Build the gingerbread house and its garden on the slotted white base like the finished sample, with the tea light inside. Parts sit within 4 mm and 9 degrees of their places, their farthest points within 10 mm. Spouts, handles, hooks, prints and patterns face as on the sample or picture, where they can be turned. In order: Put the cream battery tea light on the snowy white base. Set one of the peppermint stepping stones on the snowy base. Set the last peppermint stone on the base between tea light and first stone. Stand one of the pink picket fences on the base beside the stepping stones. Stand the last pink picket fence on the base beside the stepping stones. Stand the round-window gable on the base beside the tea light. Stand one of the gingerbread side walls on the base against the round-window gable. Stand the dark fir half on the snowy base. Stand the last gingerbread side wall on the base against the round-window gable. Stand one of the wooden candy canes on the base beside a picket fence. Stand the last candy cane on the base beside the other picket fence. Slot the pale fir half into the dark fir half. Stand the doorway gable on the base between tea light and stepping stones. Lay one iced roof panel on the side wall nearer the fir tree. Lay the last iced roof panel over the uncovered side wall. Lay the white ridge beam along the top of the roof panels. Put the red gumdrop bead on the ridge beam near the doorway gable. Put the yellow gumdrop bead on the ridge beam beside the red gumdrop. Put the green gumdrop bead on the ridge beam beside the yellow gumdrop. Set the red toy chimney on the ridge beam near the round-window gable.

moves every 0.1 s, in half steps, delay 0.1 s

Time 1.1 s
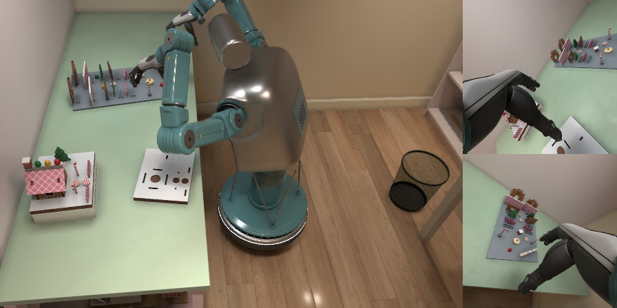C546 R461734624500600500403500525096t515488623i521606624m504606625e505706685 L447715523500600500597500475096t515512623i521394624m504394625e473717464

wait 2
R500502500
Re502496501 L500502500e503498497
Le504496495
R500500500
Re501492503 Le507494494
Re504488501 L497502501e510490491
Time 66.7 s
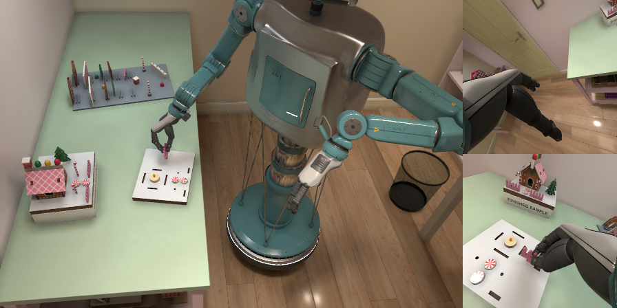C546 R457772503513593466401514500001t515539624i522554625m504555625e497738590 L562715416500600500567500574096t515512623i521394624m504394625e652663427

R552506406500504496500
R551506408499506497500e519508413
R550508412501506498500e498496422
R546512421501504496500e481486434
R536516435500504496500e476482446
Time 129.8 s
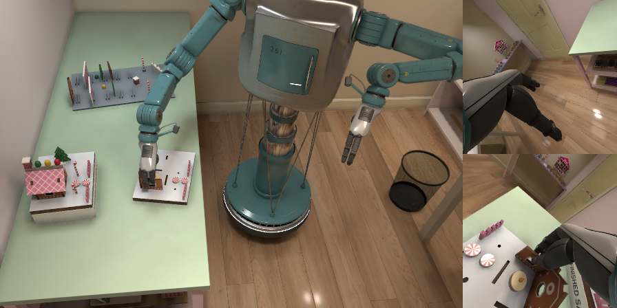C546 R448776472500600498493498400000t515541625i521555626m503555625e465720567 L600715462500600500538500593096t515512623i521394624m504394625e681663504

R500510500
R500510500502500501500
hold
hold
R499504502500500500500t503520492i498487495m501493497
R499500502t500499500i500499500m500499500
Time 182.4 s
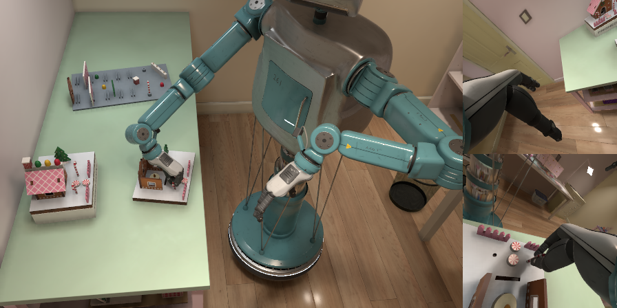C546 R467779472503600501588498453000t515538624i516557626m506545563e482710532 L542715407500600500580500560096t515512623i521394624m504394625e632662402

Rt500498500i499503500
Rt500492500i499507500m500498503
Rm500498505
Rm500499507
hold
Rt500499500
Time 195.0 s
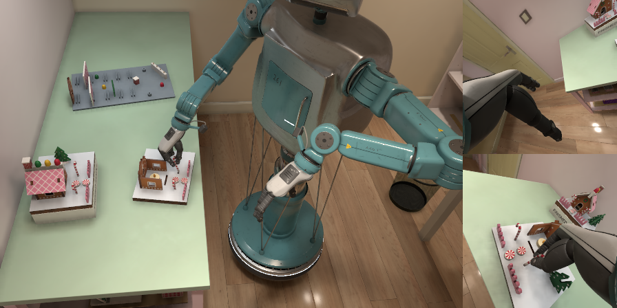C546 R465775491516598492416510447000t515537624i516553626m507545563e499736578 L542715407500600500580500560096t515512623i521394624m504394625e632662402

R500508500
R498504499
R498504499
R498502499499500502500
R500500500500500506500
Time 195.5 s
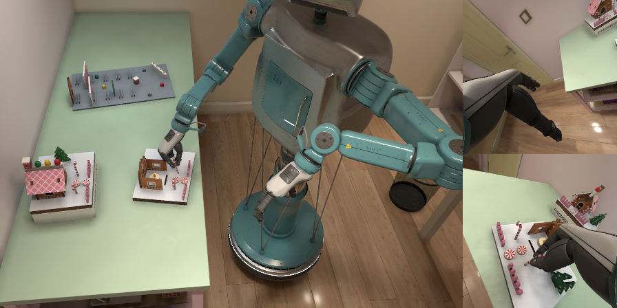C546 R465777491516598492416510447000t515537625i516553626m507545563e500736578 L542715407500600500580500560096t515512623i521394624m504394625e632662402

R504500501501500513500
R511500500503500520500
R515502500501500526500
R518502498500500528500
R515502500500500522500
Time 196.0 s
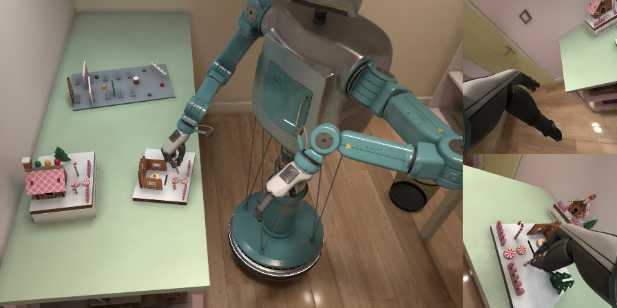C546 R466777491502600493415498447000t515537625i516553626m507545563e503737579 L542715407500600500580500560096t515512623i521394624m504394625e632662402

R509502499500500511500
hold
R500500500
hold
hold
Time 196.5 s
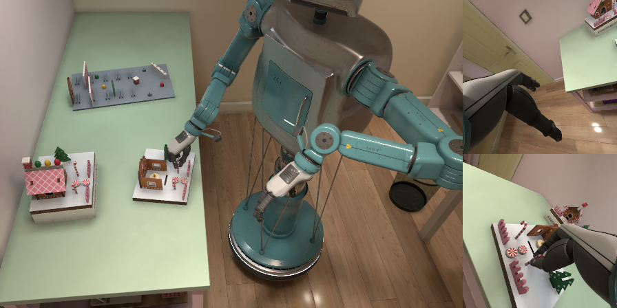C546 R468777491492599493416490447000t515537625i516553626m507545563e506738580 L542715407500600500580500560096t515512623i521394624m504394625e632662402

R498504499501500498500
R498508499501500496500
R498510499
R500510500
hold
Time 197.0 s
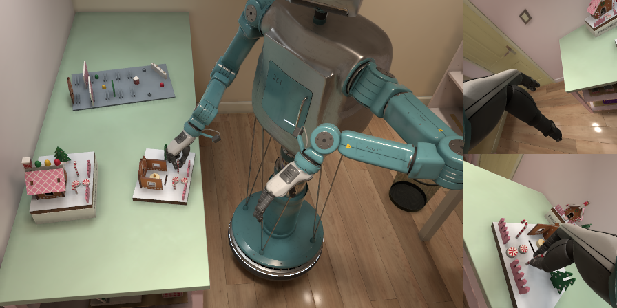C546 R468778491494600494416491446000t515537625i516553626m507545563e506738579 L542715407500600500580500560096t515512623i521394624m504394625e632662402

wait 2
R500502500t501506498i501494498
R500500500t500501500i500499500
Rt500499500i500501500
Rt500498500i500501500
Rt500498500i500502500
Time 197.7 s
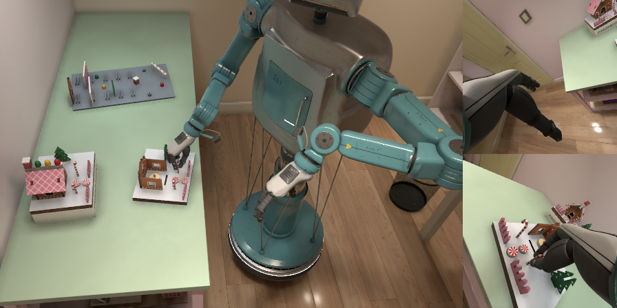C546 R468779491494600494416492446000t515535625i516555626m507545563e506738579 L542715407500600500580500560096t515512623i521394624m504394625e632662402

Rt500497500i499503500
Rt500492500i499510499m500499504
Ri499510499
Rt500497500m500499508
Ri500503500m500500505
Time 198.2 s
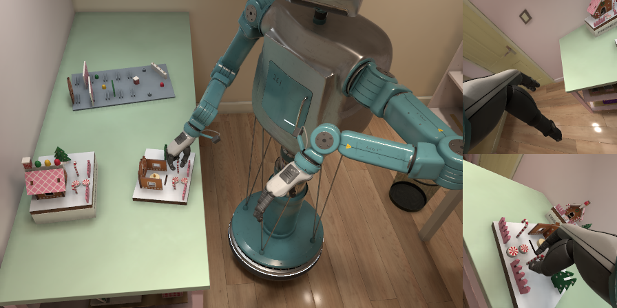C546 R468779491494600494416492446009t515529625i515562625m507544566e506738579 L542715407500600500580500560096t515512623i521394624m504394625e632662402

Rm499501504
Rm499500502
Rm500500502
Rm500500502
Rm500500502
Rm500500502
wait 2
R500484500
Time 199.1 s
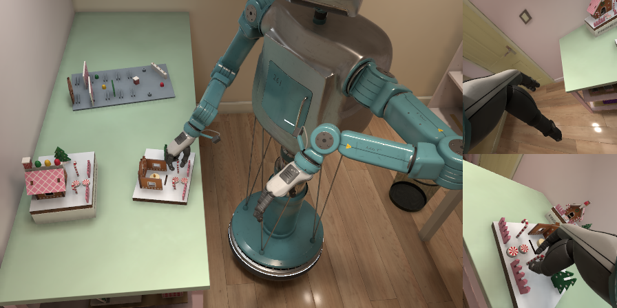C546 R468779491494600494416492446011t515529625i516565625m506544574e506738579 L542715407500600500580500560096t515512623i521394624m504394625e632662402

R500466500
R498448499
R498440499
R500446500
R500462500
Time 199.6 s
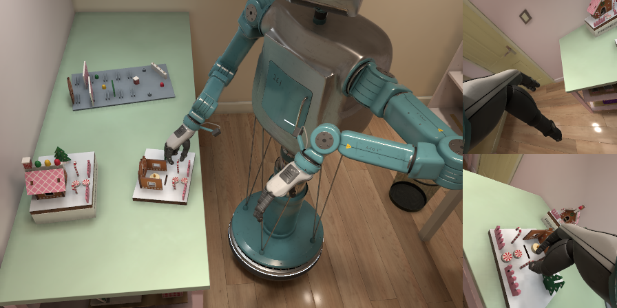C546 R467769491494600494416491446011t515529625i516565625m506544574e504738578 L542715407500600500580500560096t515512623i521394624m504394625e632662402

R500480500
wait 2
R500500500
hold
B499497501
B499488505
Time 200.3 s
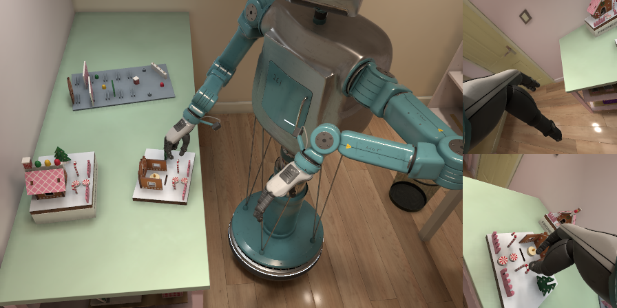C546 R467764491494600494416491446011t515529625i516565625m506544574e503737577 L542715407500600500580500560096t515512623i521394624m504394625e632662402

B498476510
B497464514
B496453518
B496445522
B496441524
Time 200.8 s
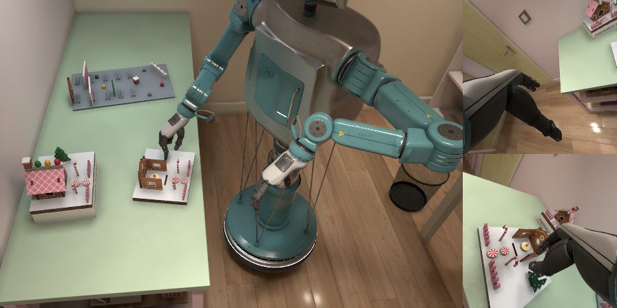C546 R461764499494600494418492443011t515529625i516565625m506544574e492737587 L539715418500600500577500564096t515512623i521394624m504394625e629662417

B495439525
B495439524
B496441523
B496447521
B497456518
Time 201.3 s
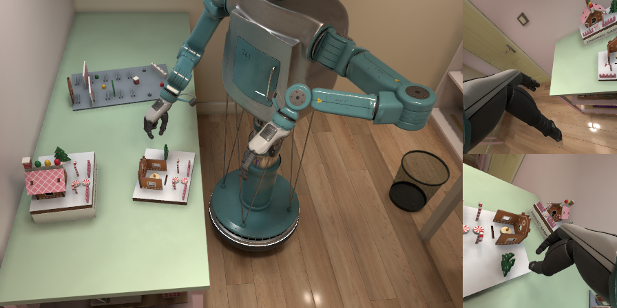C546 R445764516495600493424491436011t515529625i516565625m506544574e468737606 L530715444500600500571500571096t515512623i521394624m504394625e621662450

B497466514
B498477510
B499489505
hold
hold
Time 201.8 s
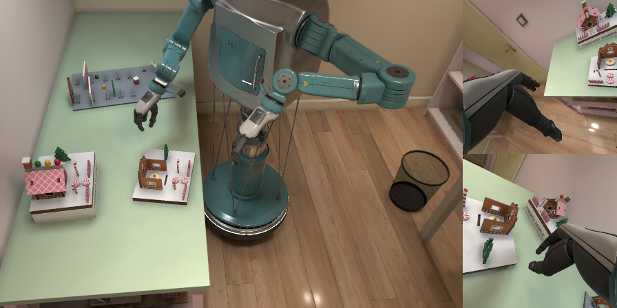C546 R436764524495600492427491432011t515529625i516565625m506544574e455737615 L525715456500600500567500574096t515512623i521394624m504394625e615662467

hold
hold
hold
hold
R492500514500502500500t500499500
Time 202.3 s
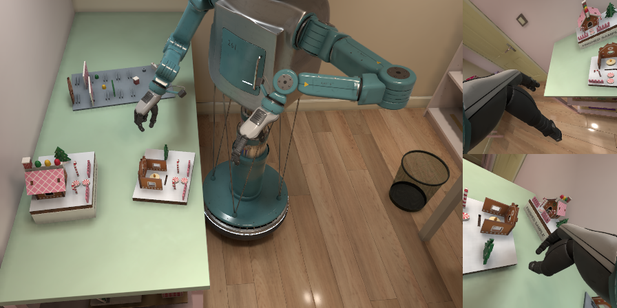C546 R437764524495600493427492432011t515529625i516565625m506544574e456737615 L525715455500600500567500574096t515512623i521394624m504394625e615662466

R481498531499506497500
R466498553497510497500
R455498570495512496500
R446498584496514494500
R441498591496514494500
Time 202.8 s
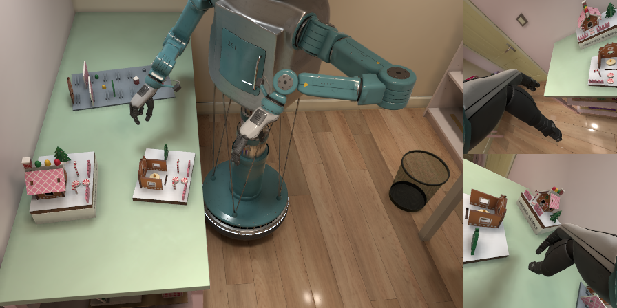C546 R431763534497600491423492437012t515528625i516565625m506544574e454735625 L525715455500600500567500574096t515512623i521394624m504394625e615662466

R439498594496516494500
R441496595494516493500e488450592
R439496594494516493500
R439498594496516494500
R439498594496516494500
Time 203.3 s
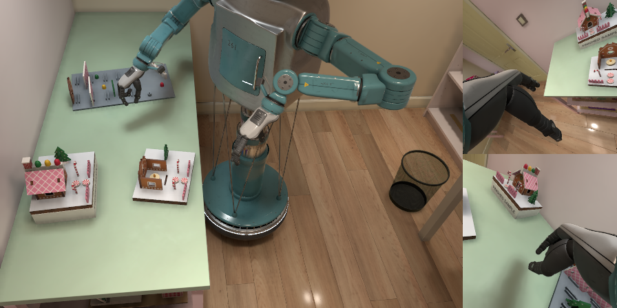C546 R415762559501599486414494449012t515528625i516565625m506544574e452724650 L525715455500600500567500574096t515512623i521394624m504394625e615663466

R440498592496516494500
R442498593496516494500
R441498595496516494500
R439498594496516494500
R440500592496516494500
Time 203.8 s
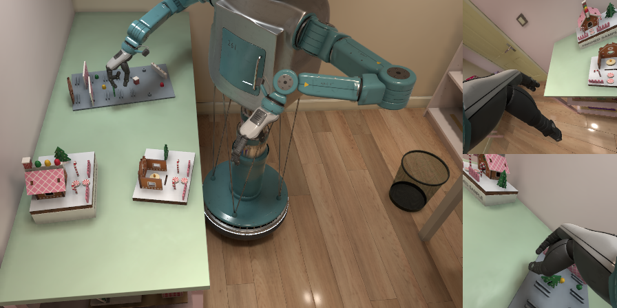C546 R400762584505598481408497462012t515528625i516565625m506544574e455710667 L525715455500600500567500574096t515512623i521394624m504394625e615663466

R446504584495516496500
R454512572497514497500
R470520548499508497500
R486524525501504498500e499496502
R494518509e498500499
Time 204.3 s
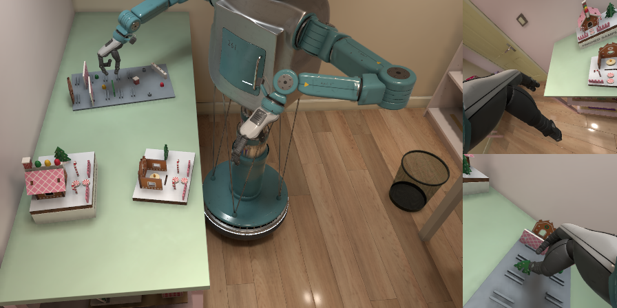C546 R387764604507597477404500473012t515528625i516565625m506544574e458704673 L525715455500600500567500574096t515512623i521394624m504394625e615663466

hold
hold
hold
hold
R503516499499500502500
R503534499
